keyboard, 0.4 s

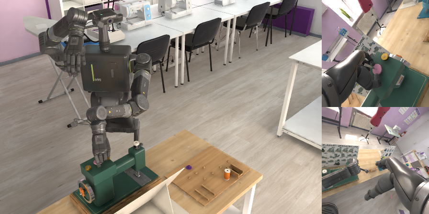R -355 613 1325, 1 100 0, -6 0 -100, 96, tips 15 -12 123, 21 106 124, 4 106 125, -13 107 122, -28 104 102. L -286 999 1148, 0 100 0, -22 0 98, 17, tips 17 -24 107, 17 -68 108, 6 -45 63, -10 -43 56, -22 -41 51. Base. Camera 1280, 0 52 85, 100 1 0

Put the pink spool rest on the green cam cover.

L> a1 z6 thumb -1 7 1 index -1 -8 1 middle 0 1 1 ring 0 1 1
